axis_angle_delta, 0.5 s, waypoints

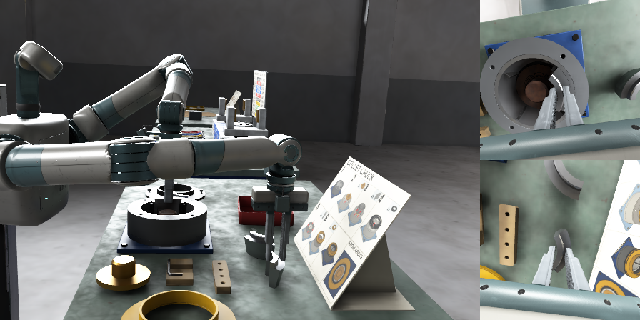R 790 -248 66, 0 0 -100, 98 18 0, 22. L 463 48 107, 0 0 -100, -17 99 0, 14. Base. Camera 757 -1365 520, -6 98 -20, 100 7 5

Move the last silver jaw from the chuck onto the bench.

right position: -1.0 -0.3 2.8; rotation: 0.88 -0.47 0.03 0.4; gripper: 3.0
left position: 2.2 5.0 8.6; rotation: -0.80 -0.54 0.27 0.2; gripper: 0.0
base: 0.0 0.0 0.0
